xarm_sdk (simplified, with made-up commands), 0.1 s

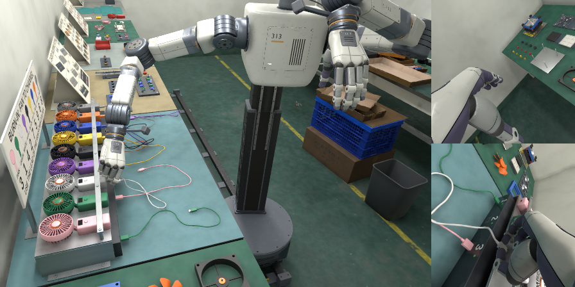R 444 -597 96, 18 -35 -92, 94 35 5, 2, tips 18 34 107, 18 57 108, 7 45 63, -10 43 56, -22 42 51. L 607 -13 498, 0 0 -100, -100 0 0, 96, tips 15 12 123, 21 -106 124, 4 -106 125, -13 -107 122, -28 -104 102. Base. Camera 1285 -321 791, -84 6 -54, 4 100 5
right.set_servo_cartesian([443.5, -597.0, 95.5, 176.9, 23.0, 109.2])
right.set_gripper_position(19)
right.move_thumb(18.5, 33.7, 106.6)
right.move_index(18.4, 56.6, 108.2)
right.move_middle(6.6, 45.1, 62.7)
right.move_ring(-10.0, 42.6, 55.8)
right.move_little(-21.9, 41.5, 50.8)
left.set_servo_cartesian([606.6, -13.4, 497.8, 180.0, -0.1, -89.9])
left.set_gripper_position(850)
left.move_thumb(15.1, 12.0, 123.1)
left.move_index(21.1, -105.7, 124.2)
left.move_middle(4.0, -106.2, 125.3)
left.move_ring(-12.5, -106.9, 121.6)
left.move_little(-28.1, -104.4, 102.2)
base.move(0.0, 0.0, 0.0)

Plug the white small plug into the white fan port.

right.set_servo_cartesian([443.6, -598.6, 95.6, 176.9, 23.0, 109.1])
right.set_gripper_position(0)
right.move_thumb(17.2, 46.6, 99.2)
right.move_index(22.0, 42.5, 99.2)
right.move_middle(6.6, 45.2, 62.6)
right.move_ring(-10.1, 42.6, 55.7)
right.move_little(-21.5, 41.5, 50.7)
left.set_servo_cartesian([606.9, -15.5, 497.4, 179.9, 0.0, -89.9])
